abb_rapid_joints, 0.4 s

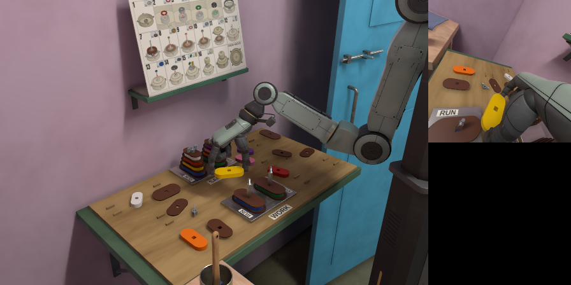R joints -51 1 114 23 -85 -26, 289 416 124, -10 2 -100, 12 99 1, 59, tips 20 2 149, 20 107 150, 8 53 77, -13 50 69. Torso joints 778. Base. Camera -732 757 777, 85 -25 -46, -29 -96 -2
MoveAbsJ [-50.8,1.3,114.2,23.0,-85.0,-26.0], vmax, fine, tool0;
g_MoveTo 58.7;
Set_thumb [19.7,1.8,148.7];
Set_index [19.8,106.6,150.1];
Set_middle [8.3,52.6,76.9];
Set_ring [-13.3,49.8,69.1];
Set_torso [778.2];
Set_base [0.0,0.0,0.0];

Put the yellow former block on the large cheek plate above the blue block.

MoveAbsJ [-61.4,-6.6,127.0,1.7,-82.7,7.3], vmax, fine, tool0;
g_MoveTo 44.4;
Set_thumb [20.9,27.0,148.6];
Set_index [21.4,84.7,150.0];
Set_middle [8.3,53.4,76.0];
Set_ring [-13.3,52.3,67.2];
Set_base [0.1,0.0,0.0];
